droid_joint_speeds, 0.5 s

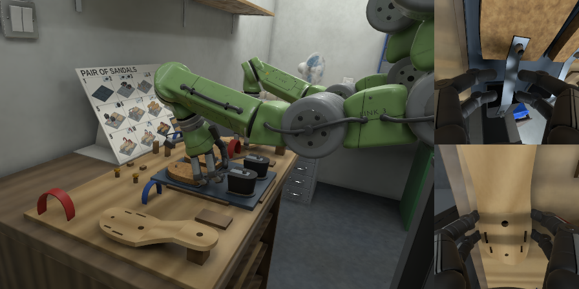R joints 16 -26 75 56 131 133 25, 448 -307 30, 0 0 -100, 2 100 0, 72, tips 18 -46 147, 18 41 146, -18 45 147, -18 -49 146. L joints -9 -19 77 43 136 157 -131, 404 51 52, -34 -33 -88, 22 -94 26, 27, tips 18 22 131, 18 -21 131, -18 -21 131, -18 22 131. Torso joints 744. Base. Camera 155 671 365, 36 -87 -33, -91 -41 7

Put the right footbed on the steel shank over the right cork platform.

[0.00, -0.01, 0.00, 0.01, 0.00, 0.01, 0.00, 0.55, 0.000, 0.000, 0.000, 0.000, 0.000, 0.000, 0.000, 0.000, 0.000, 0.000, 0.000, 0.000, 0.00, -0.04, 0.11, -0.11, 0.09, -0.11, 0.08, 0.78, 0.000, 0.000, 0.000, 0.000, 0.000, 0.000, 0.000, 0.000, 0.000, 0.000, 0.000, 0.000, 0.036, 0.000, 0.000, 0.000]
